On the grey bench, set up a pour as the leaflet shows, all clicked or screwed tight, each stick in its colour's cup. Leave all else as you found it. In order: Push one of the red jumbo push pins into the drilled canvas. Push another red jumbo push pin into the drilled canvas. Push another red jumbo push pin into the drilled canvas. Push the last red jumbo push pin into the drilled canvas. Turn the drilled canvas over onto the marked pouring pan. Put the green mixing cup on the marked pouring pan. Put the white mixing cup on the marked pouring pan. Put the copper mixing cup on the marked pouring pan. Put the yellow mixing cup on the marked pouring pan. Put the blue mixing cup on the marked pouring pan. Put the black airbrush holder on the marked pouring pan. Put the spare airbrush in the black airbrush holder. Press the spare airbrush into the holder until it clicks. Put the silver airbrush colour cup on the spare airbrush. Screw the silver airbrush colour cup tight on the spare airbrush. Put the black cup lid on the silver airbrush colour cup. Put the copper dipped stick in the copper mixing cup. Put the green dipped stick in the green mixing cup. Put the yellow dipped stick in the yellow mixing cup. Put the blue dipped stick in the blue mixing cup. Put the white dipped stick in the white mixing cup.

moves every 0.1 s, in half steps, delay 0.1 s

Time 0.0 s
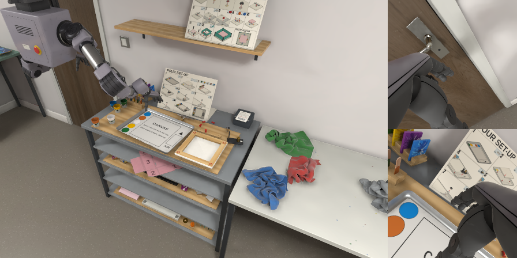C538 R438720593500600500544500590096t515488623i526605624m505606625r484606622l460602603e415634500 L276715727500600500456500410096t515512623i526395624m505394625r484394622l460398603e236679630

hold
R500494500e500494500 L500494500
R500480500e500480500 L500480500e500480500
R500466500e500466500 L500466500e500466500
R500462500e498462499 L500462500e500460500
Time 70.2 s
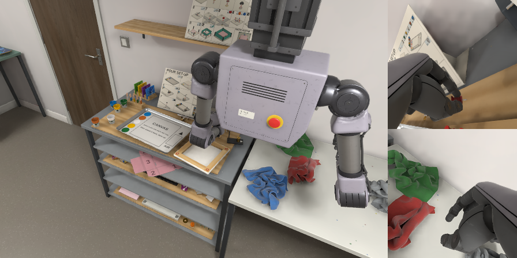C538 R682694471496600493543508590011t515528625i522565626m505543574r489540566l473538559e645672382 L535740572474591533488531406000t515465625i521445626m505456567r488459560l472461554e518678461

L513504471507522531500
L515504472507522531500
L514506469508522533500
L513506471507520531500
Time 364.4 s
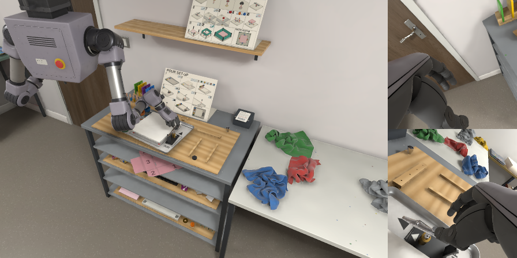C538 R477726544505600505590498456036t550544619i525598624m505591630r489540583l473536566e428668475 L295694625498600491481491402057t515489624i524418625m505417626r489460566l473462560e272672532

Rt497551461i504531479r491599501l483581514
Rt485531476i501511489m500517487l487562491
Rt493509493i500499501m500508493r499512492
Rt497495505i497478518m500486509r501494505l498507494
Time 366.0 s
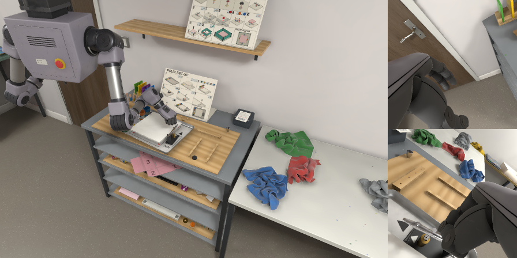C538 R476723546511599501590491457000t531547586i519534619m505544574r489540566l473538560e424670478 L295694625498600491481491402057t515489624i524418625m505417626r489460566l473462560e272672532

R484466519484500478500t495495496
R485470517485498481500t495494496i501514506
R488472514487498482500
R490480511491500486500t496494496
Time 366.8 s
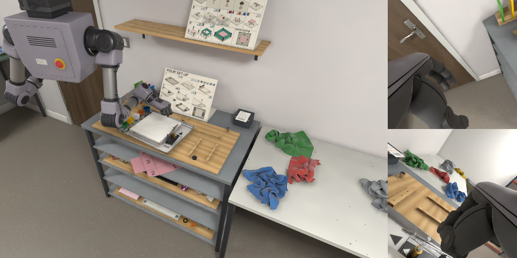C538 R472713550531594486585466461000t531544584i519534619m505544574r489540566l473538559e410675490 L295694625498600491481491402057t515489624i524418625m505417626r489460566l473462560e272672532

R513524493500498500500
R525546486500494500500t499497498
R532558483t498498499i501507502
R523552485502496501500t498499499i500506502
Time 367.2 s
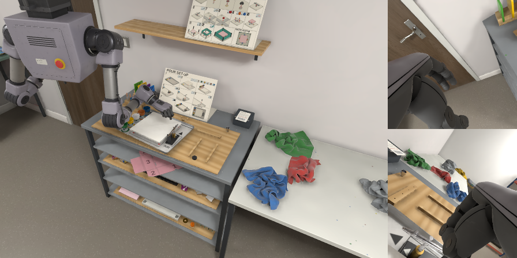C538 R474718549531594486586466463000t529541581i520545624m505544574r489540566l473538559e413674488 L295694625498600491481491402057t515489624i524418625m505417626r489460566l473462560e272672532

R514546494t497500499i500504501
R506536497501498498500
R502520501t498501499
R500508500t498501499i500503501
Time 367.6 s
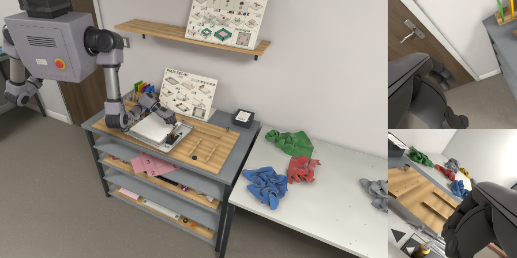C538 R478727547532594487587466464000t526541581i520546624m505544574r489540566l473538559e416674487 L295694625498600491481491402057t515489624i524418625m505417626r489460566l473462560e272672532

Rt498501499i500503501
Rt498501499
Rt498501499
R500504500t498501499i500502501
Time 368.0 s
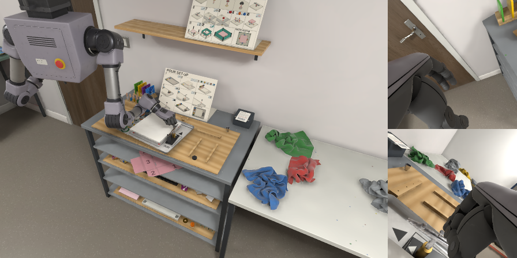C538 R478728547532594487587465464000t523542581i520545624m505544574r489540566l473538559e416674487 L295694625498600491481491402057t515489624i524418625m505417626r489460566l473462560e272672532

R500508500t499502499
R500508500t499501500
R500506500
R500506500
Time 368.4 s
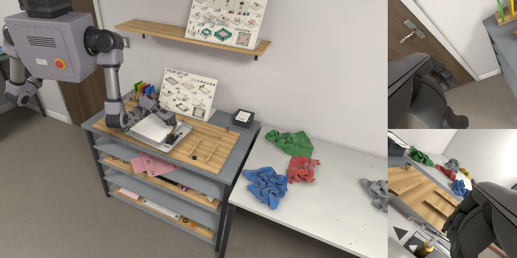C538 R478729547532594487587465464000t521544580i520547625m505544574r489540566l473538559e416674487 L295694625498600491481491402057t515489624i524418625m505417626r489460566l473462560e272672532

R498506499
R500500500
Ri500499500
hold
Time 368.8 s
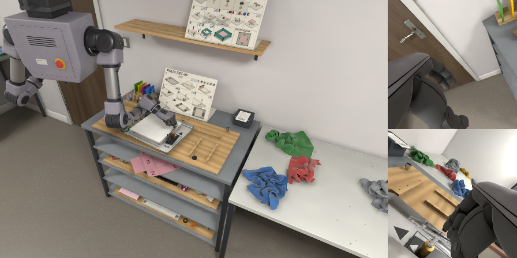C538 R478730547532594487587465464000t521544581i520548625m505544574r489540566l473538559e416674488 L295694625498600491481491402057t515489624i524418625m505417626r489460566l473462560e272672532

hold
hold
hold
R498502499
R498504499
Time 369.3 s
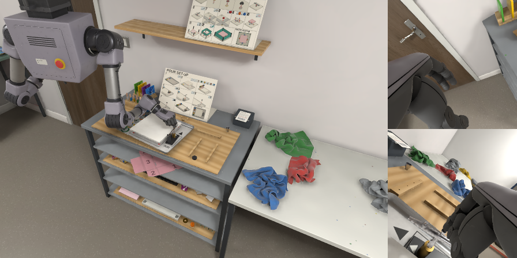C538 R478730547532594487587465464000t521544581i520546624m505544574r489540566l473538559e416674488 L295694625498600491481491402057t515489624i524418625m505417626r489460566l473462560e272672532

R496508498
R497510501i500501501
R496512500
Ri500501500
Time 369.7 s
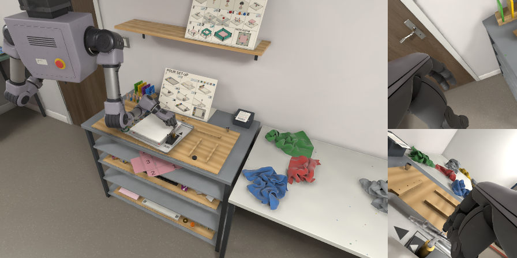C538 R478730548533594487587465464000t521544581i520548625m505544574r489540566l473538559e415674488 L295694625498600491481491402057t515489624i524418625m505417626r489460566l473462560e272672532

Ri500499500
Ri500497499
hold
Ri500498499
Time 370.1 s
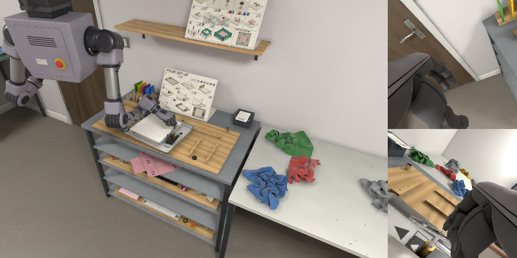C538 R478730548533594487587465464000t521544581i520548625m505544574r489540566l473538559e415674488 L295694625498600491481491402057t515489624i524418625m505417626r489460566l473462560e272672532

R497512496
Ri500501500
R495516497i500502501
R490520497i500502501
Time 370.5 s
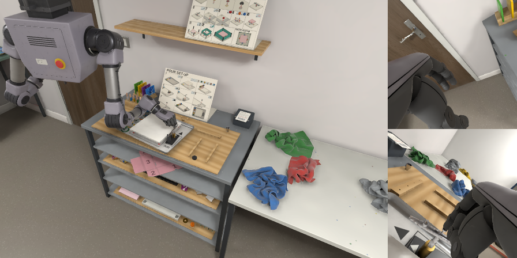C538 R478730548533594487587465464000t521544581i521549625m505544574r489540566l473538559e415674488 L295694625498600491481491402057t515489624i524418625m505417626r489460566l473462560e272672532

R490522497i500495499
R491524495
Ri499491497
R491526495i499490497
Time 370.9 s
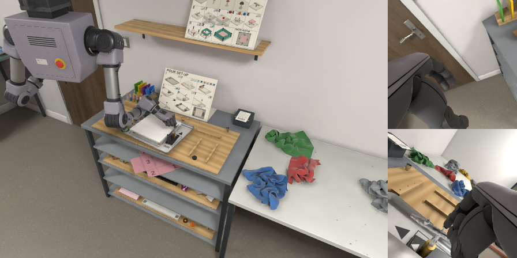C538 R478730548534593488586464464000t521544581i521553626m505544574r489540566l473538559e414674488 L295694625498600491481491402057t515489624i524418625m505417626r489460566l473462560e272672532

hold
Ri499491497
hold
Ri499493497
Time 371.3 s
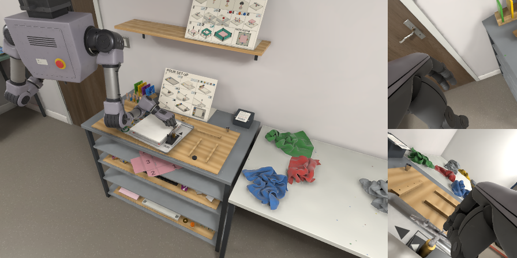C538 R477730548534593488586464464000t521544581i520548625m505544574r489540566l473538559e414674488 L296694625498600491481491402057t515489624i524418625m505417626r489460566l473462560e272672532

hold
R496504500499500502500i499493497
R496506498498500504500i499492497
R499510497498500504500i499494498
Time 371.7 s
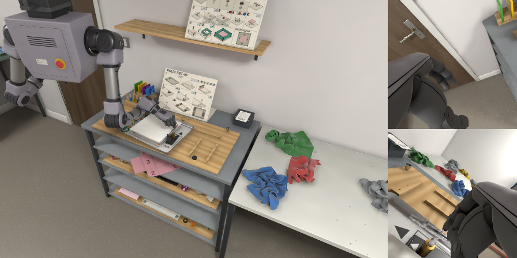C538 R477730548533593487586464464000t521544581i520546624m505544574r489540566l473538559e414674488 L295694625498600491481491402057t515489624i524418625m505417626r489460566l473462560e272672532

R504504497500500504500i500494498
R502496496
R501492498499500502500
R500482500i500498499
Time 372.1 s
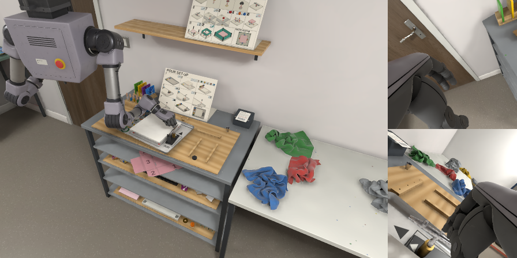C538 R478730547532594487587466464000t521544581i520543623m505544574r489540566l473538559e415674487 L295694625498600491481491402057t515489624i524418625m505417626r489460566l473462560e272672532

R502464501i500502501
R502456501i500504501
R502470501
Ri500502501
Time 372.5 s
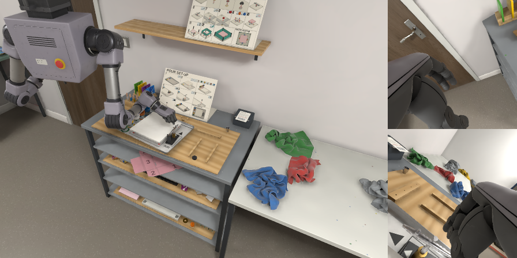C538 R478722547532594487587466464000t521543581i520544623m505544574r489540566l473538559e416673486 L295694625498600491481491402057t515489624i524418625m505417626r489460566l473462560e272672532

Ri500502501
hold
R500500500t500501500i500502501
Rt499500511i501512504m500500507
Rt497488533i503531505m500504526
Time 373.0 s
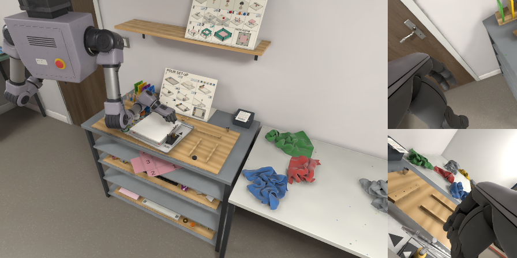C538 R478722547532594487587466464000t521544581i520547624m505544574r489540566l473538559e416673486 L295694625498600491481491402057t515489624i524418625m505417626r489460566l473462560e272672532

Rt495462543i505548502m500529545
Rt495450531i505547498m500553542
Rt497456512m500556525
Rt499475499i502518496m500535506
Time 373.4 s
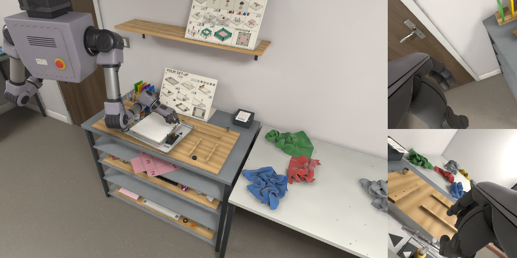C538 R478722547532594487587466464067t516505625i525594628m505580623r489540566l473538559e416673486 L295694625498600491481491402057t515489624i524418625m505417626r489460566l473462560e272672532

Rt500489498m500517500
hold
hold
R490496497503502508500t500505501i500499500m500498500
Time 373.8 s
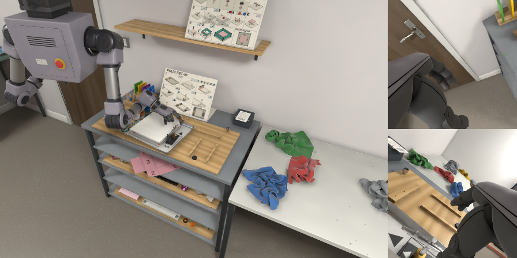C538 R478722547532594487587466464096t515488623i526603625m505606625r489540566l473538559e416673486 L295694625498600491481491402057t515489624i524418625m505417626r489460566l473462560e272672532

R480492494507502517500t500509502i500496501m500494500
R471490492510502523500t500512501i499493500m500491500
R467490490511504526500t500512500i499493499m500490500
R466490491511504526500t500511500m500489500
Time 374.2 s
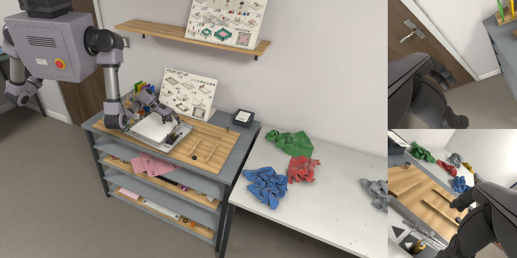C538 R473721546520598492590478462084t515498625i525596627m505599625r489540566l473538559e415672482 L295694625498600491481491402057t515489624i524418625m505417626r489460566l473462560e272672532

R470490493511504526500t499510500i499494499m500489500
R474492493509504522500t499510500i499493500m500489500
R479492493509502518500t500511500i499490500m500489500
R487496495505502512500t500511500i499489500m500489500
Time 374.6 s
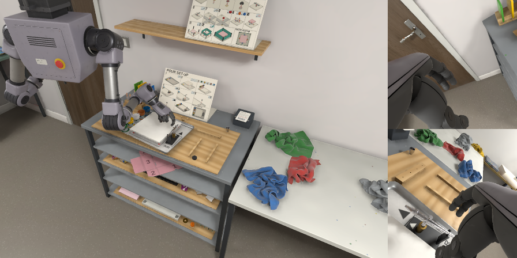C538 R467719545505600498591495458064t515509625i524589625m505587625r489540566l473538559e416671479 L295694625498600491481491402057t515489624i524418625m505417626r489460566l473462560e272672532

Rt500510500i499489500m500489500
Rt500508500i499489500m500489500
Rt500502500i500495500m500495500
R500500500t500503500i500495500m500496500
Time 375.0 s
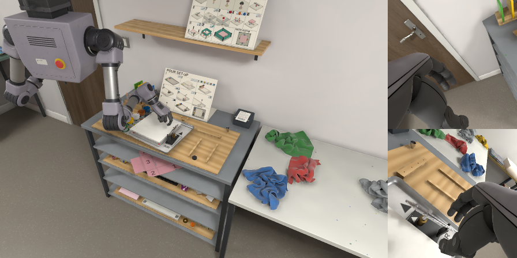C538 R465719545500600500590500457038t515521625i523575626m505573626r489540566l473538559e416670478 L295694625498600491481491402057t515489624i524418625m505417626r489460566l473462560e272672532

Rt500502499m500498499
R507508499t500501500i500499500m500499500
R526524498500498500500t500502500i500499500m500499500
R543540495t501509498i500495499m500496499r500500498l500500499
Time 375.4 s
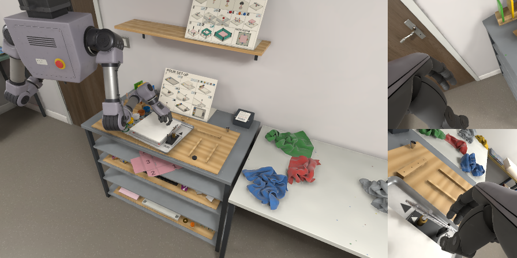C538 R466720545500600500591501458032t515524624i523571626m505569625r489540566l473538559e419670477 L295694625498600491481491402057t515489624i524418625m505417626r489460566l473462560e272672532

R548550493498498499500t500501500i500498500m500499500r500499500l500499500
R540550496m500501500
R526548498r500500501l500500501
R514544498
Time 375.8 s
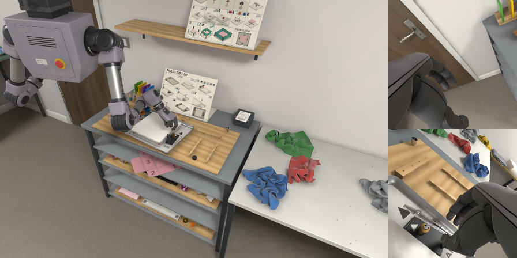C538 R475730544500600499591500459028t515526624i522569625m505569625r489540566l473537559e428669478 L295694625498600491481491402057t515489624i524418625m505417626r489460566l473462560e272672532

R504536500t500499500
R499522502
R498510499
hold
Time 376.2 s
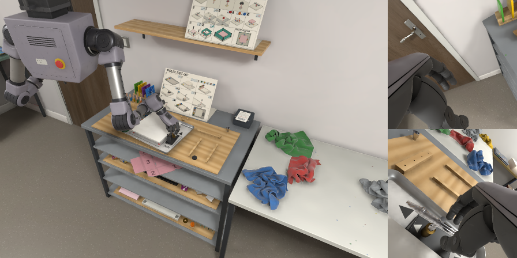C538 R476736544500600499591500459030t515525624i522569625m505569625r489540566l473538560e427670479 L295694625498600491481491402057t515489624i524418625m505417626r489460566l473462560e272672532

hold
hold
Rt500503500i500496500m500497500
Rt500505500i499495500m500495500
Ri499494500
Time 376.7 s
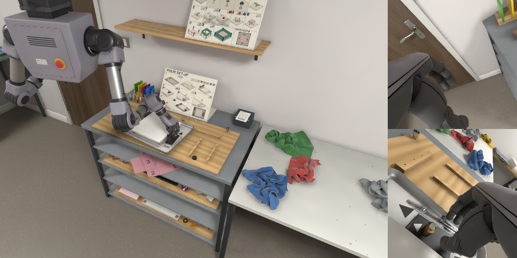C538 R476736543500600499591500459027t515526624i522567626m505568625r489540566l473538560e427669479 L295694625498600491481491402057t515489624i524418625m505417626r489460566l473462560e272672532

Rt500504500i499494500m500495500
Rt500504500i499494500m500495500
Rt500504500i499494500m500495500
Rt500504500i499494500m500495500
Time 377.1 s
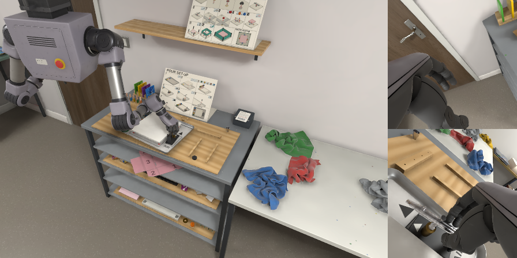C538 R476736543500600499591500459016t515530624i522561626m505563625r489540566l473538560e427669479 L295694625498600491481491402057t515489624i524418625m505417626r489460566l473462560e272672532

Rt500504500i499494500m500495500
Rt500499500i499494500m500495500
Rt500499500i500498499m500495500
Rm500495500
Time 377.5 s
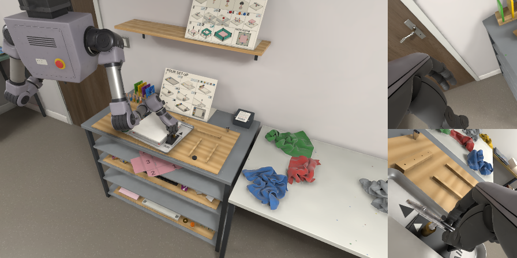C538 R476736543500600499591500459008t515532625i521555627m505556625r489540566l473538560e427669479 L295694625498600491481491402057t515489624i524418625m505417626r489460566l473462560e272672532

Rt500506499i499494498m500498499
R499500502t502518495i499488497m500494496r500500498l500500498
Rt503528489i499483494m500489493r500500497
Rt504530486i498480491m500486491l500500497
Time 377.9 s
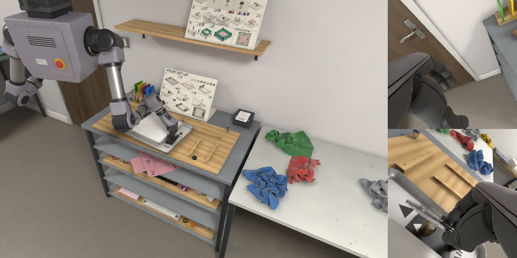C538 R476736543500600499591500459006t515534624i521554626m505554625r489540566l473538559e427669479 L295694625498600491481491402057t515489624i524418625m505417626r489460566l473462560e272672532

Rt504531486m500486492r500500497
Ri498480492r500500497l500500498
Rt504530487l500500498
Rm500487493r500500497l500500498
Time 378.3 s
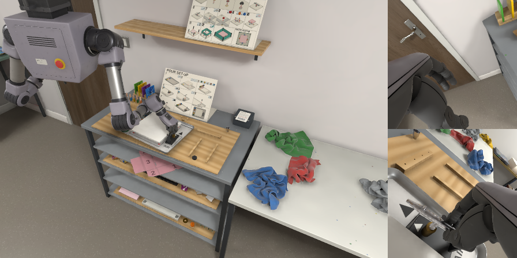C538 R476737544500600499591500459003t514535624i521552626m505553624r489540562l473538556e427670479 L295694625498600491481491402057t515489624i524418625m505417626r489460566l473462560e272672532

hold
Rt505531486m500488494r500501497l500501498
R503498499500502500500
R505496498500506500500
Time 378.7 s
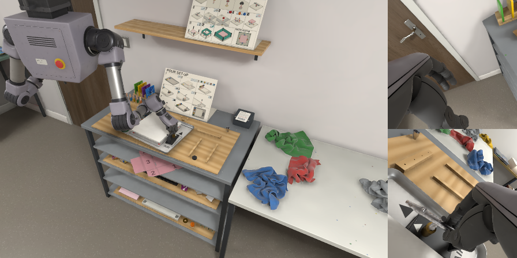C538 R476736543500600500591500458003t514534624i521552626m505553625r488541558l473538554e427670479 L295694625498600491481491402057t515489624i524418625m505417626r489460566l473462560e272672532

R508494497500510500500r500501498l500501498
R509494496500512500500
R509496496500512500500
R509500496500512500500
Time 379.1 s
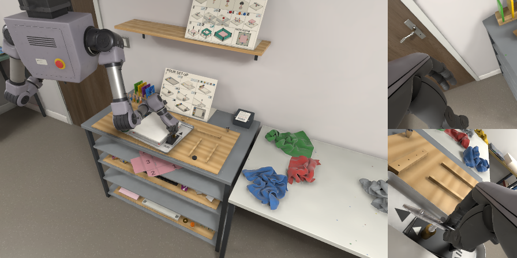C538 R477736543500600500588500452003t513534624i521552626m505553625r488542556l472539552e428670479 L295694625498600491481491402057t515489624i524418625m505417626r489460566l473462560e272672532

R508502497500510500500r500501500l500501499
hold
R502498501
Rt507532485
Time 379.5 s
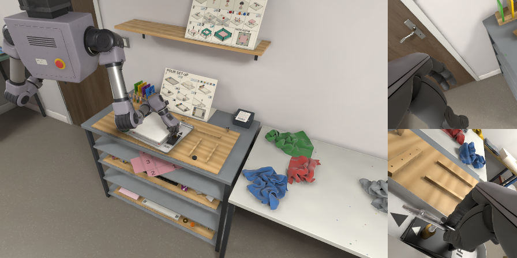C538 R479736542500600500585500448003t513534624i521551626m505553625r488543556l472540551e430670480 L295694625498600491481491402057t515489624i524418625m505417626r489460566l473462560e272672532

hold
hold
hold
R500496500
hold
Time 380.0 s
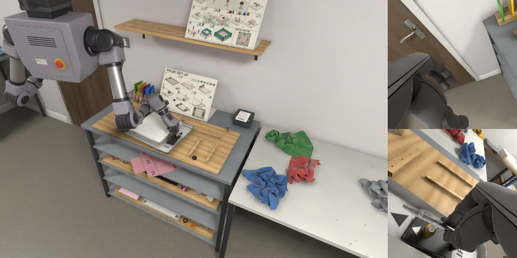C538 R479736542500600500585500448003t513534624i521551626m505553625r488543556l472540551e430670480 L295694625498600491481491402057t515489624i524418625m505417626r489460566l473462560e272672532

hold
hold
R502496501500504500500
R503494499500508500500t508532486i498481491m500489494
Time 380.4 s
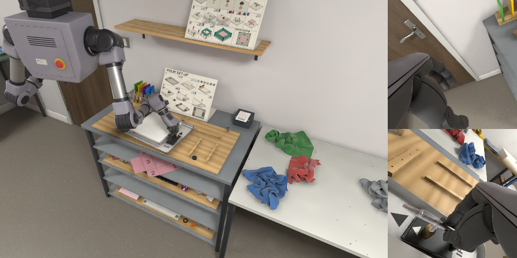C538 R478736542500600500585500448003t514534624i521551626m505553625r488543556l472540551e430670481 L295694625498600491481491402057t515489624i524418625m505417626r489460566l473462560e272672532

R504494500500510500500
R503496499500510500500
R503500499500508500500
R503500499500508500500
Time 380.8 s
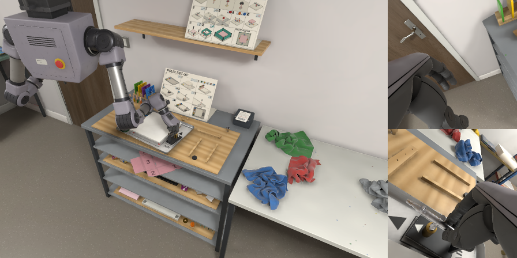C538 R479736542500600500581500442003t516535624i521552626m505552625r488543556l472540551e431670482 L295694625498600491481491402057t515489624i524418625m505417626r489460566l473462560e272672532

hold
Rt505531486i498479490m500490495
hold
hold
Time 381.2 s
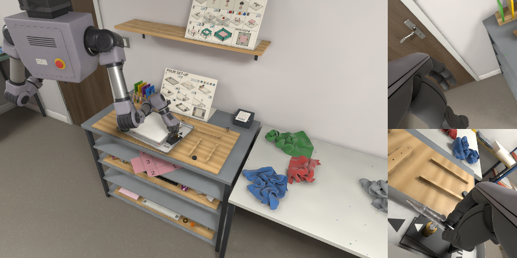C538 R479736542500600500580500440003t516535624i521552626m505552625r488543556l472540551e432670482 L295694625498600491481491402057t515489624i524418625m505417626r489460566l473462560e272672532

R500496500500494500500
R499492502500488500500
R500492500500486500500
R500496500500486500500
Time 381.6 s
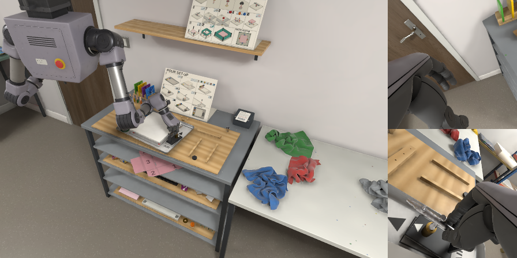C538 R479735542500600500583500444003t516535624i521552626m505552625r488543556l472540551e431670481 L295694625498600491481491402057t515489624i524418625m505417626r489460566l473462560e272672532

R500498500500486500500
R500498500502486501500
hold
hold
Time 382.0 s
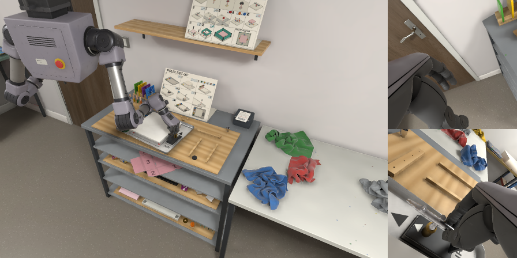C538 R479736542500600500588500452003t516535624i521552626m505552625r488543556l472540551e431669479 L295694625498600491481491402057t515489624i524418625m505417626r489460566l473462560e272672532

hold
Rt504531486i498478490m500491496
hold
hold
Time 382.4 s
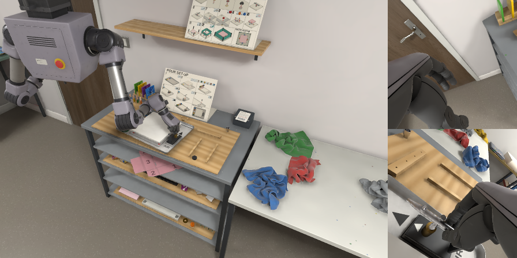C538 R479735542500600500588500453003t515535624i521552626m505552625r488543556l472540551e431669479 L295694625498600491481491402057t515489624i524418625m505417626r489460566l473462560e272672532

hold
hold
hold
hold
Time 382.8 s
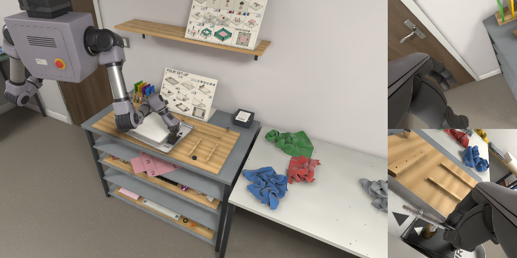C538 R479735542500600500588500452003t514535624i521552626m505553626r488543556l472540551e431669479 L295694625498600491481491402057t515489624i524418625m505417626r489460566l473462560e272672532

hold
R499498502
hold
R499498502500502500500
R500500500
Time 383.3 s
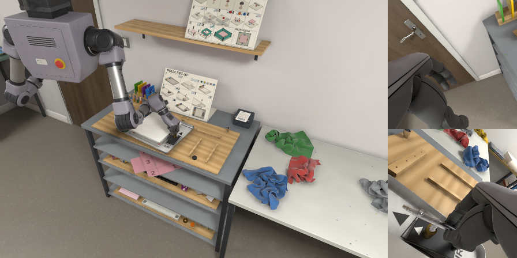C538 R479736543500600500588500452002t514535624i521552626m505553626r488543556l472540551e431669479 L295694625498600491481491402057t515489624i524418625m505417626r489460566l473462560e272672532

hold
R500502500
hold
Rt507530486i498478489m500490494
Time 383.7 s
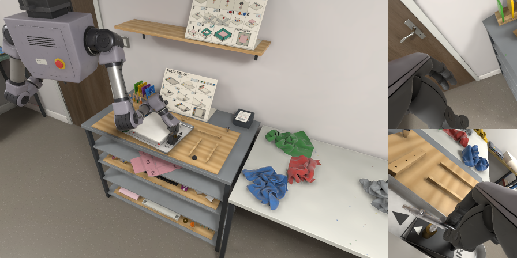C538 R479736542500600500588500452002t513535624i521552626m505553626r488543556l472540551e430669479 L295694625498600491481491402057t515489624i524418625m505417626r489460566l473462560e272672532

hold
hold
hold
R502500501500502500500
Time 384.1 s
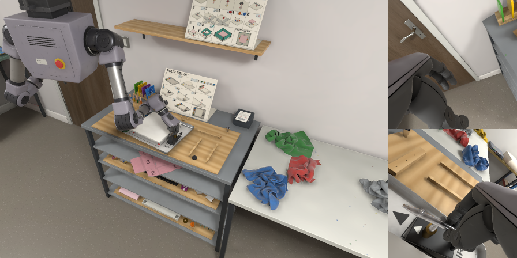C538 R479736542500600500588500452002t514535624i521552626m505552625r488543556l472540551e430669479 L295694625498600491481491402057t515489624i524418625m505417626r489460566l473462560e272672532

R502500501500506500500
R502500501500508500500
R502498501500510500500
R502498501500512500500
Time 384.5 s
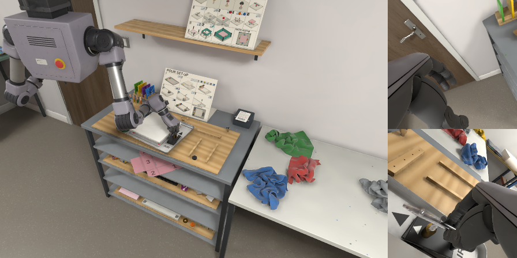C538 R479737543500600500586500448002t514535624i521551626m505553625r488543556l472540551e431670480 L295694625498600491481491402057t515489624i524418625m505417626r489460566l473462560e272672532

R501498503500512500500
R502498501498510499500t508530487
hold
R502498501500502500500
